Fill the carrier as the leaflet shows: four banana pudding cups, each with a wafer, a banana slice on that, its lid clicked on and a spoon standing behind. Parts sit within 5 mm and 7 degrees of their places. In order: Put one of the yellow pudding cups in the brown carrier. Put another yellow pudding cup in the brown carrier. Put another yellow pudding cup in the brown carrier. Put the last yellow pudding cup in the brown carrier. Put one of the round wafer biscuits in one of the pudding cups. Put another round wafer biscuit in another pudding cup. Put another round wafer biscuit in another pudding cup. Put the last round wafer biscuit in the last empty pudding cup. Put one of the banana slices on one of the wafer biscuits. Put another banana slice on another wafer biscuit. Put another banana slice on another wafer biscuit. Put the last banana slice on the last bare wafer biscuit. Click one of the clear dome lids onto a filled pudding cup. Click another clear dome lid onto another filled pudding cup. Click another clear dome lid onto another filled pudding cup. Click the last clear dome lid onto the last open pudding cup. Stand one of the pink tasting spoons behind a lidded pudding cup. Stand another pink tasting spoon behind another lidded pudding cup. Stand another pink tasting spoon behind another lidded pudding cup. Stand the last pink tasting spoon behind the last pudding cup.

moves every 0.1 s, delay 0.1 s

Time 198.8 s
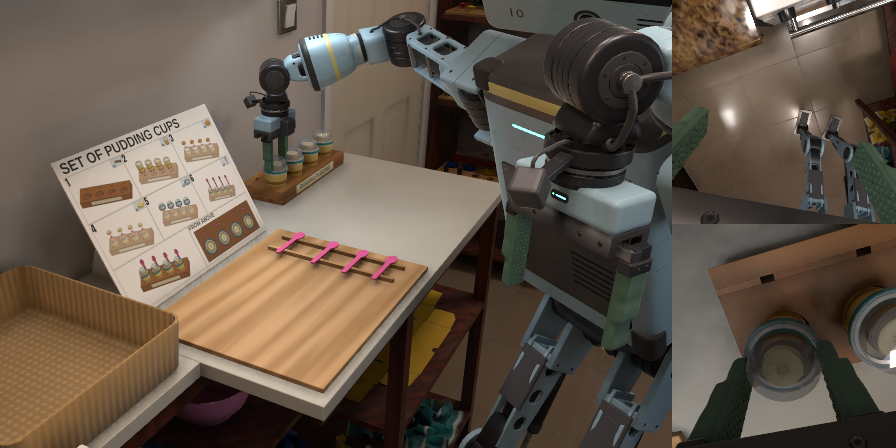C525 R468657656500600500548500588050e542581657 L555589390501600500449500586110e629540408

R500502500500500499508
hold
hold
R500499500
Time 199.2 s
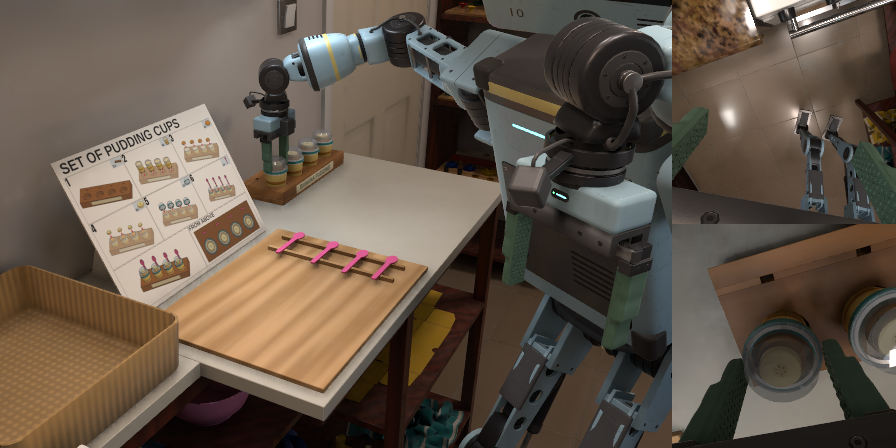C525 R468657656500600500548500588058e542581657 L555589390501600500449500586110e629540408

R500493500
R502481501
R505469502
R512465505
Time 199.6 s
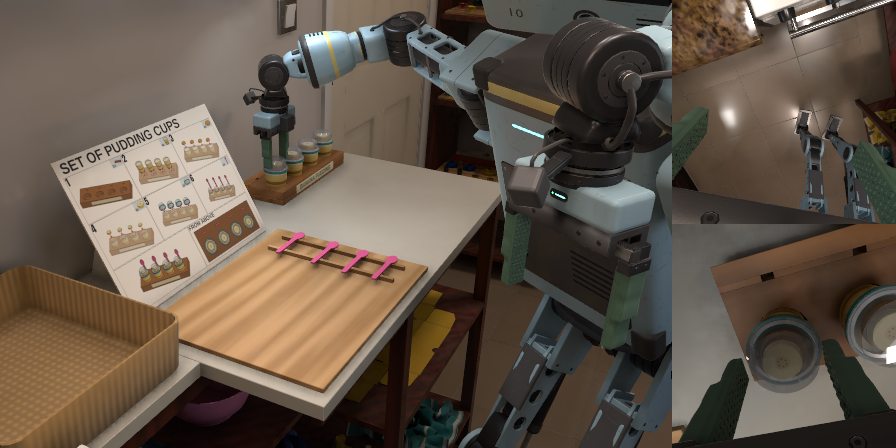C525 R468652656500600500548500588058e544579658 L555589390501600500449500586110e629540408

R522471510
R525480511500500500500
R519488509
R510494505
